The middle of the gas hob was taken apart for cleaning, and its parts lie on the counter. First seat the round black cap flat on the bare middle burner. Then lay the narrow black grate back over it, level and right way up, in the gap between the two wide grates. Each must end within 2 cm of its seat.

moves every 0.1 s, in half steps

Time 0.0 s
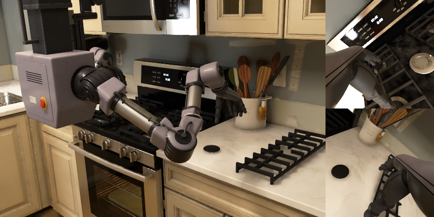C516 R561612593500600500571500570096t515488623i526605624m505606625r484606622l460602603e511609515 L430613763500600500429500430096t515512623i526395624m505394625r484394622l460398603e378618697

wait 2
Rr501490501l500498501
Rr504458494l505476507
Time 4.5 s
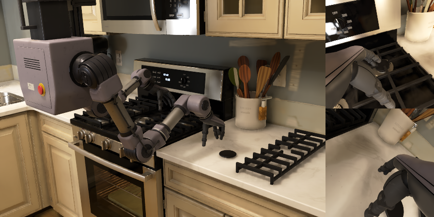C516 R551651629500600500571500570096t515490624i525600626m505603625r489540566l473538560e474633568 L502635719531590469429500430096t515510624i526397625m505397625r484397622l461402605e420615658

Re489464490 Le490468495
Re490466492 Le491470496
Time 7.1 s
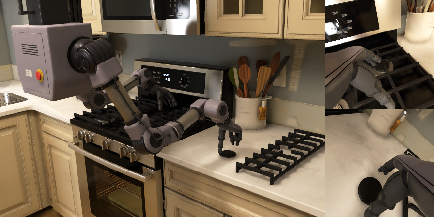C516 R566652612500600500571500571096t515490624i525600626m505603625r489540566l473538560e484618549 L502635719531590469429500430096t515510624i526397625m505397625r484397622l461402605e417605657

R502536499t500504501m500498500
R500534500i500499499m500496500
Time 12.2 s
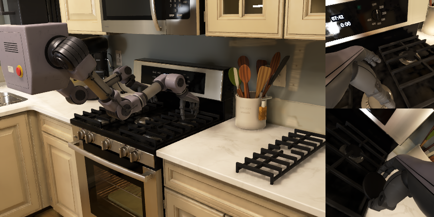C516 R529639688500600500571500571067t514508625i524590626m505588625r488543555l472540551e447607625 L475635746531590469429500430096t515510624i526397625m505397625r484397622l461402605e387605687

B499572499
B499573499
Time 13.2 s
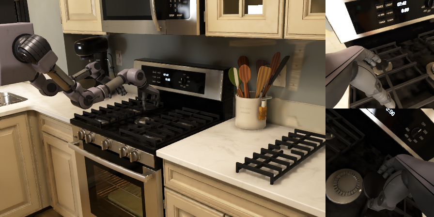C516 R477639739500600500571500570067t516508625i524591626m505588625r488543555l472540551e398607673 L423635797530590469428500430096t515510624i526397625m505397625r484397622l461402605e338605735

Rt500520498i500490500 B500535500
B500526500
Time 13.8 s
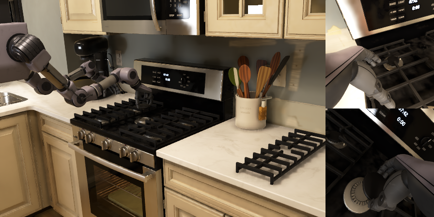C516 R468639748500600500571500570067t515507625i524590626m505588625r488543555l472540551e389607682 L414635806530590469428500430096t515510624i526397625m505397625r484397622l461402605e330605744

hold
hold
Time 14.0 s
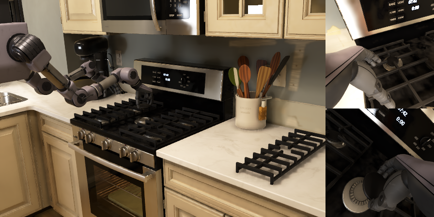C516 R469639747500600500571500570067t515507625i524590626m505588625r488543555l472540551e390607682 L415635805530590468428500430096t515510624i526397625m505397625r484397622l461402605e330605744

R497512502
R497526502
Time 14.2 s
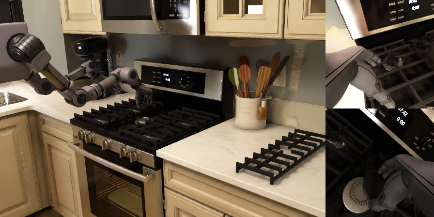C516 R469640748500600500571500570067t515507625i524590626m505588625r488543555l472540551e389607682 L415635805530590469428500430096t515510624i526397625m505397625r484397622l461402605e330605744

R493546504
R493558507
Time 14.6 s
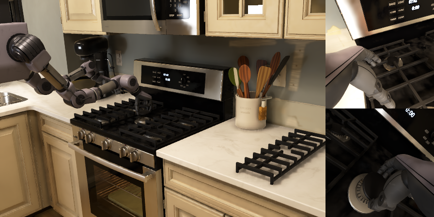C516 R467651749500600500571500570067t515507625i524590626m505588625r488543555l472540551e388608681 L415635805530590469428500430096t515510624i526397625m505397625r484397622l461402605e330605744

R500540500
R500528500
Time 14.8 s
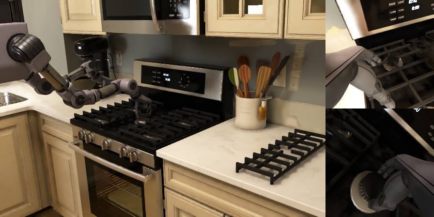C516 R467655749500600500571500570067t515507625i524590626m505588625r488543555l472540551e388608681 L415635805530590469428500430096t515510624i526397625m505397625r484397622l461402605e330605744

R500520500
R500518500
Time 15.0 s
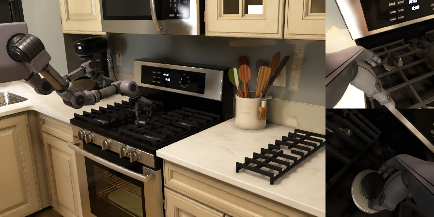C516 R467658749500600500571500570067t515507625i524590626m505588625r488543555l472540551e388608681 L415635805530590469428500430096t515510624i526397625m505397625r484397622l461402605e330605744

hold
hold
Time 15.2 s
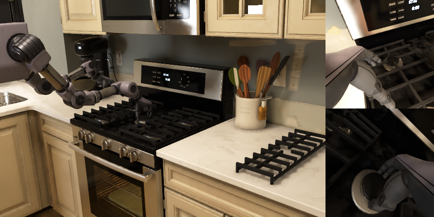C516 R467658749501600500571499570067t515506625i524589626m505587624r488543555l472540551e388608681 L415635805530590469428500430096t515510624i526397625m505397625r484397622l461402605e330605744

R499506498t502523498i500492501m500490499
hold
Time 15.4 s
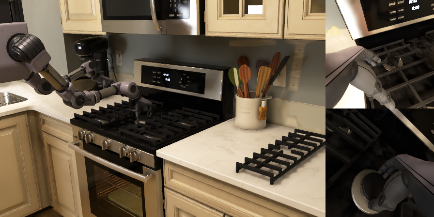C516 R467658749501600501571499570067t515506625i524589626m505587624r488543555l472540551e388609681 L415635805530590469428500430096t515510624i526397625m505397625r484397622l461402605e330605744

Rt501517499i500494500m500493499
Rt500506500i500498500m500497500
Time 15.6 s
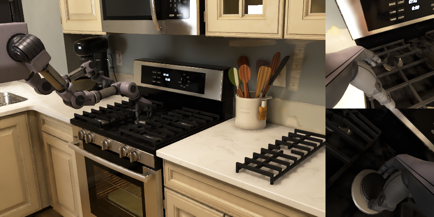C516 R468658749501600501571499570067t515506625i524589626m505587624r488543555l472540551e388609681 L415635805530590469428500430096t515510624i526397625m505397625r484397622l461402605e330605744

Rt499500500i500500499m500500501
Rt500499500i500501500m500499500
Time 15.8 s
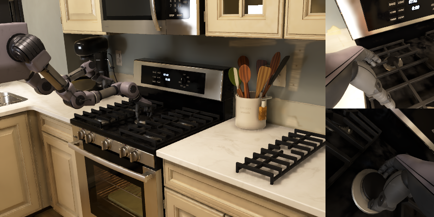C516 R468659749501600500571499570069t515506625i524590626m505589624r488543555l472540551e388609681 L415635805530590469428500430096t515510624i526397625m505397625r484397622l461402605e330605744

Rt500499500m500500499
Rt500499500i500501500m500500499
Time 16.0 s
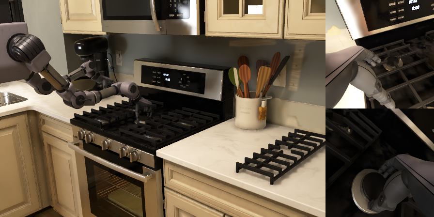C516 R468659749500600500571500570071t514505625i525592626m505590624r488543555l472540551e388608681 L415635806530590469428500430096t515510624i526397625m505397625r484397622l461402605e330605744

Rt500497500i500502500m500502500
Rt500494500i500505500m500506501r500499503l500499502
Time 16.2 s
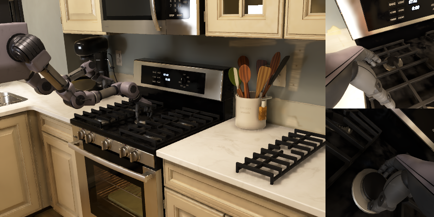C516 R467659749500600500571500570074t514503625i525593626m505591624r488543555l472540551e388608681 L415635805530590469428500430096t515510624i526397625m505397625r484397622l461402605e330605744

Ri501506500m500506502r500497506l501498505
Ri500503500r500498507l501497506
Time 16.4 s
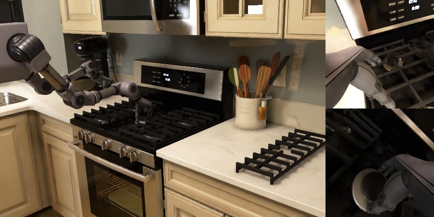C516 R467659749500600500571500570082t514499625i525598626m505596625r488541559l473539554e388608681 L415635805530590469428500430096t515510624i526397625m505397625r484397622l461402605e330605744

R500498500t501498500i500501500r500498506l500498506
R500488500t501496500i500502500m500502500r500499505
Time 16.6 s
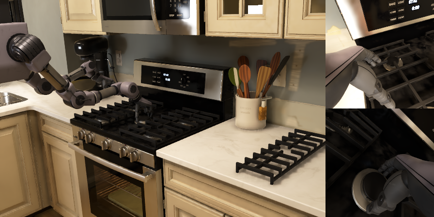C516 R467659749500600500571500570084t514498625i525598626m505596626r489541562l473537557e388608681 L415635805530590469428500430096t515510624i526397625m505397625r484397622l461402605e330605744

R498472501i500501500
R497450507t500498500r500500502l500500501
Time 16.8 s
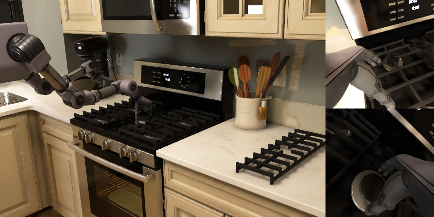C516 R467655749500600500571500570088t515495625i525599626m505598625r489540565l473537559e388609681 L415635805530590469428500430096t515510624i526397625m505397625r484397622l461402605e330605744

R491436513501500502500i500499500 Lt500497501i500504501m500502500r500502500l500502501
R480432529505500504500 L505502497t500495501m500505500r500505500
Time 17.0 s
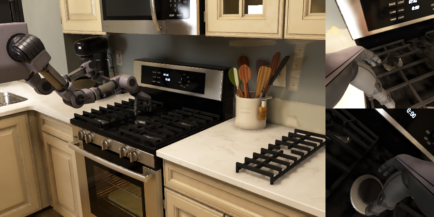C516 R466648750499600501571500570088t515495625i525598626m505598625r489540566l473537559e387608682 L415635805530590469428500430095t515508624i525399625m505397625r484398622l461403605e330605744

R469438545511500510500 L510504494t500491502i500506501m500502500
R458458564518500517500 L516508492t499500500i500501500m500501500r500501500
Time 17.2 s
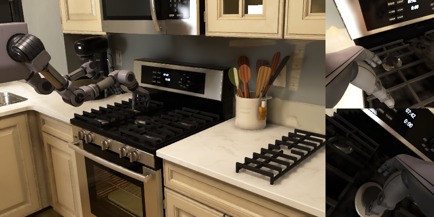C516 R463643754497600504571499570088t515495625i525598626m505598625r489540566l473537559e386607685 L416635805530590468428500430090t515505625i525402626m505400625r485401622l462404606e330605744

R448482575522500524500 L521510492t500499500m500501500r500501500
R442496581523500526500 L525512487t500491502i500505501m500505500
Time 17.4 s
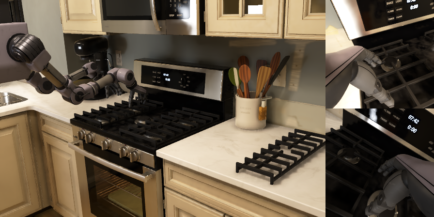C516 R456641765486598514571500570088t515495625i525598626m505598625r489540566l473537559e385605688 L419637804530590469428500430088t515504625i525402626m505400625r485401622l462404606e331604743

R444496580525500525500 L528514485t500503499i500500499m500501500
R452496570523500521500 L528512485t500502499i500501500m500501500
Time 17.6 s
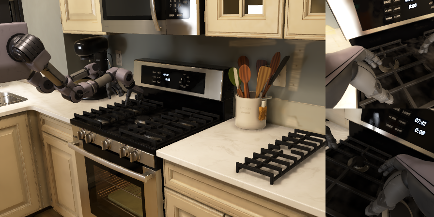C516 R450640773478595522571500570088t515495625i525598626m505598625r489540566l473537559e384603691 L422638802530590468428500430083t515502626i525405626m505402625r485402622l462404606e333603743

R457496560522502520500 L525512487t500494500i500504500m500503500
R470498542516502514500 L518508491t500501499i500498500m500499500l500502501
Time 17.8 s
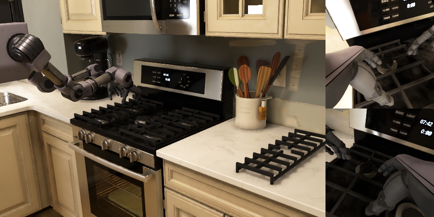C516 R445640779472592528572500570088t515495625i525598626m505598625r489540566l473537559e383602692 L424639801530590468428500430080t515500626i525406626m505404625r485402622l462404606e335602742

R479500530511500510500 L513508494m500499500
R489500516 L507504496l500501501
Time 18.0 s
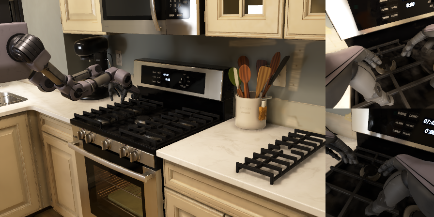C516 R443640782470590531572500570088t515495625i525598626m505598625r489540566l473537559e383601693 L425640800530590468428500430086t515503625i525402626m505402625r485402622l462405607e335601742

hold
Ll500498499
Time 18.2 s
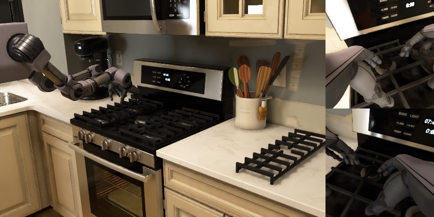C516 R443640782469590531572500570088t515495625i525598626m505598625r489540566l473537559e383601694 L425640800530590468428500430088t515504624i525402625m505402625r485402622l462405607e336601742

hold
hold
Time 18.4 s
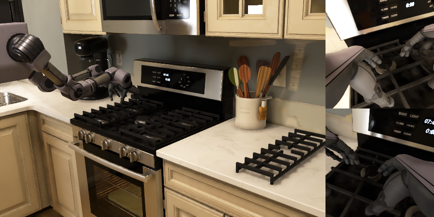C516 R443640782470590531572500570088t515495625i525598626m505598625r489540566l473537559e383601693 L425640800530590469428500430088t515504624i525402625m505402625r485402622l462406607e336601742

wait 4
Lt500501500
Lt500502500i500498500m500499500r501508500l500499499
Lt500505499i500495499m500496500r503534493l504517503
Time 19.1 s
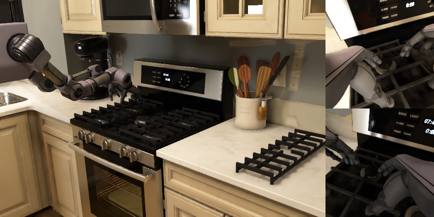C516 R443640782470590531572500570088t515495625i525598626m505598625r489540566l473537559e383601693 L425640800530590469428500430089t515505624i525401625m505402625r485403622l462407607e336601742

Lt500506499i500496500m500493500r504553470l509546492
Lt501506499i500496500m500493500r503548453l511555466
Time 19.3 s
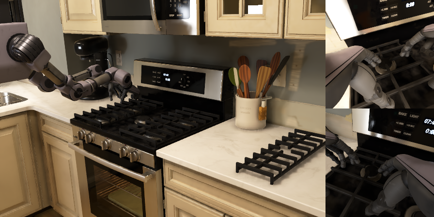C516 R443640782470590531572500570088t515495625i525598626m505598625r489540566l473537559e383601693 L425640800530590469428500430093t515507624i526399625m505399625r487423619l464416610e336601742

Li500497499r501525453l507536453
hold
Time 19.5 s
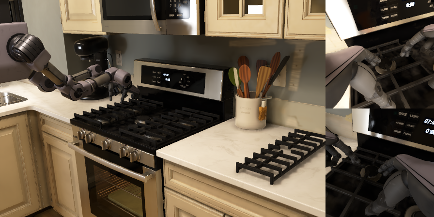C516 R443640782470590531572500570088t515495625i525598626m505598625r489540566l473537559e383601693 L425640800530590469428500430096t515512623i526396625m505395625r489458585l473460589e335601742

Ll499499482
Lr500500497l500500493
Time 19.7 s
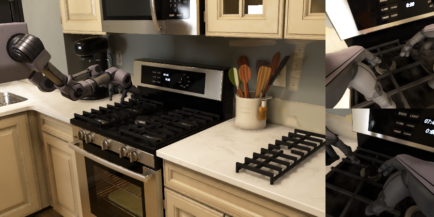C516 R443640782470590531572500570088t515495625i525598626m505598625r489540566l473537559e383601693 L425640800530590469428500430096t515512623i526399626m505394625r489460567l473463564e336601742

Ll500500496 B500499500
B500496500
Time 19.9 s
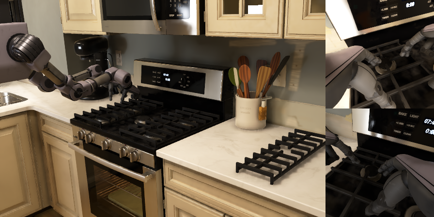C516 R443640782470590531572500570088t515495625i525598626m505598625r489540566l473537559e383601693 L425640800530590469428500430096t515512623i525399626m505394625r489460567l473463560e336601742

B500491500
B500486500
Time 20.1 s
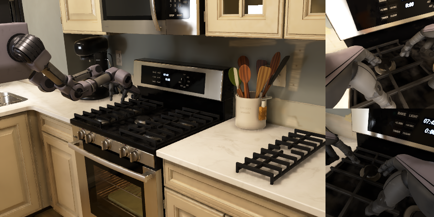C516 R444640781470590531572500570088t515495625i525598626m505598625r489540566l473537559e384601692 L426640800530590469428500430096t515512623i525399626m505394625r489460566l473463560e337601740

B500481500
L502500499 B499477500
